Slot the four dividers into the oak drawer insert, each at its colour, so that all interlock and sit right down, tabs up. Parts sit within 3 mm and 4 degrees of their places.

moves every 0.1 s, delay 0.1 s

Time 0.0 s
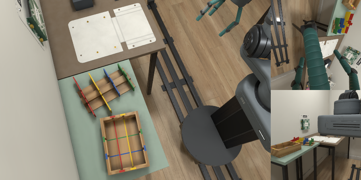C568 R579692406454587483475469408128e607583381

hold
R500503500
R500509500e500509500
R500516500e500517498
R500517500e500519498
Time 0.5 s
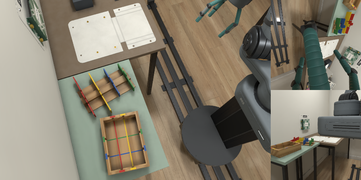C568 R579695406454587483475469408128e607584382

R500511500e500512499
hold
hold
hold
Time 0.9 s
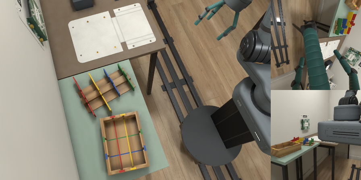C568 R579699406454587483475469408128e607590381

R500501500
hold
R499501499501499500460
R496501498503497500460
R492502496506494500460
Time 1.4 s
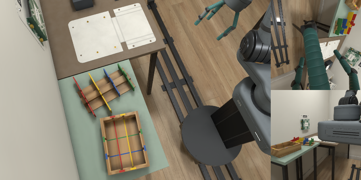C568 R579699406454587483476469408127e607589381

R485504492509490500460
R479505488512488499460
R473506485513487499460
R470508483512486499460
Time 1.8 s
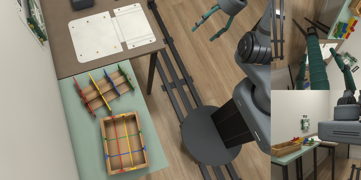C568 R573701402456589488489482402097e602588376

R470508482511485498460e472499479
R469507483511485498460e469500476
R468508482511486498462e470501477
R468508482511485498500e471502477
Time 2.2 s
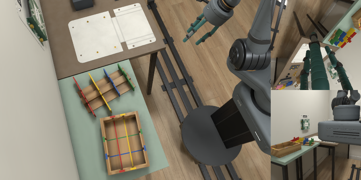C568 R560704395460591495511499401061e590587366

R469507482511485498500e473502476
R468507482510485497500e474503477
R468508482510485497500e474505477
R467508482510484498500e475506476
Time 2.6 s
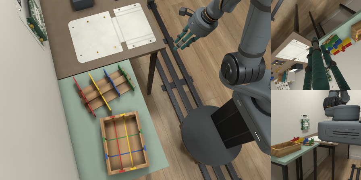C568 R546708387464593501533514407032e579588356

R467507481510484498500e477506475
R467507481510484499500e479509475
R466507481510484499500
R466507480510485499500
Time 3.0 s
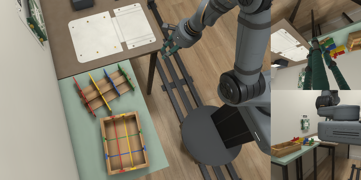C568 R532711379465594506555526420032e568591346

R465507480510485499500
R465507481510484499500
R465506481511485499500
R465506481511485499500
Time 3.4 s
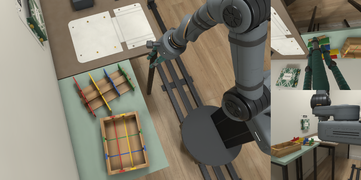C568 R517715371465593512572535440032e560596337

R464506480511485500500
R463507481512486500500
R464506480512486499500
R463506480513486499500
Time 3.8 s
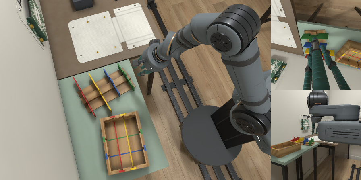C568 R502718363463591519584542465032e553602325

R462507481513487499500
R463507480513487499500
R463506480514487498500
R462506480514488498500
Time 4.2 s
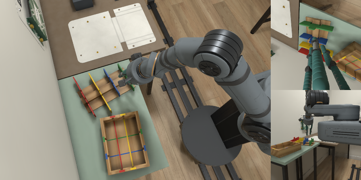C568 R486721354460587528590544491032e545609315

R461506481514489497500
R462507481514489497500
R462507481515489496500
R462506480515489496500
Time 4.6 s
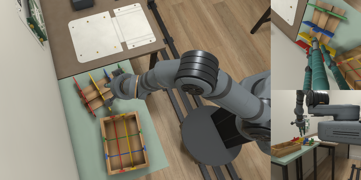C568 R469724346459582539591538516032e533616306

R461506480515490495500
R462507481515491495500
R465507482514491494500
R470506484514491493500
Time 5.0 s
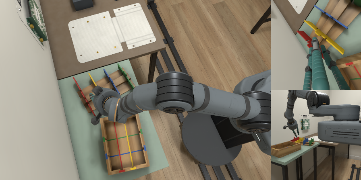C568 R452727337459575551590524537032e521626297

R477505488514492493500
R484505492513493493500
R492503496509495495500
R497501499505497497500
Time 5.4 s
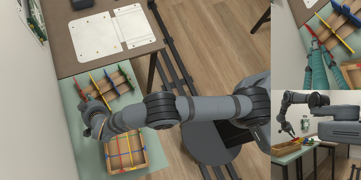C568 R442730332461568562586504550032e515640290

hold
hold
R499507507
R497514514501500500500
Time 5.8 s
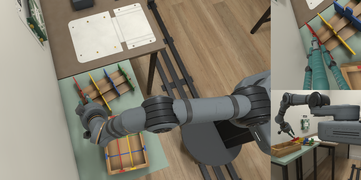C568 R441730331461566564585500552032e514642289

R493520520
R489521519500499500500
R491516514
R495509507
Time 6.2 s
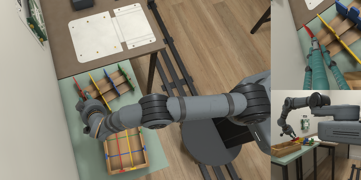C568 R439738339461566564585499552032e512650294

R498504502
hold
hold
R500500501500500500468
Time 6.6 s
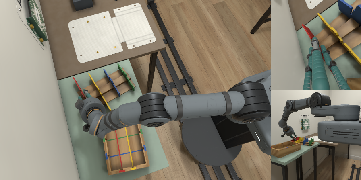C568 R437740341461566564585499553032e511654296

hold
R500500500
hold
hold
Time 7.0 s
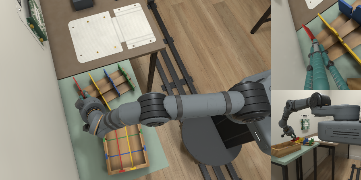C568 R437740341461566564585499553015e512654296

hold
hold
hold
hold
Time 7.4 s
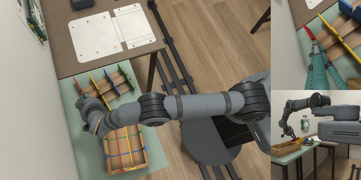C568 R437740341461566564585499553010e511654296

hold
R500499500
R500494500
R500487500
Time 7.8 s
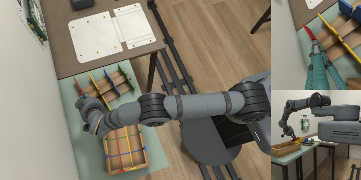C568 R437740341461566564585499553010e511653296

R501475499500501500500
R505465497500502500500
R513460492500503500500
R521461486500505500500
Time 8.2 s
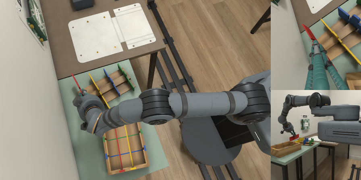C568 R439728340461566564585500552010e513644295

R531471479500506499500
R539483473501506499500
R542492469501506499500
R541498465501507499500
